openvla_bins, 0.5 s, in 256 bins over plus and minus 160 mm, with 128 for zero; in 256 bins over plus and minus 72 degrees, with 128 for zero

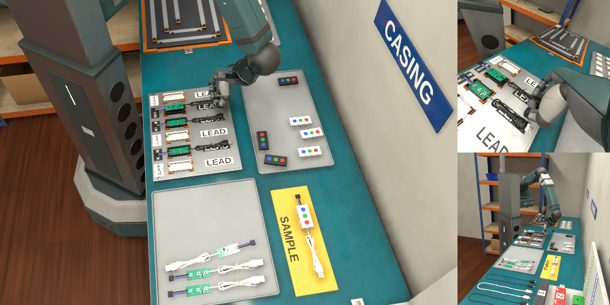R -40 -135 1092, -34 74 58, -33 -67 66, 4, tips 18 33 106, 18 60 108, 7 45 63. Base. Camera 846, -1 -57 -82

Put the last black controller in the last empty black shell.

128 132 134 128 128 128 0 128 128 128 128 128 128 128 128 128 128 128 128
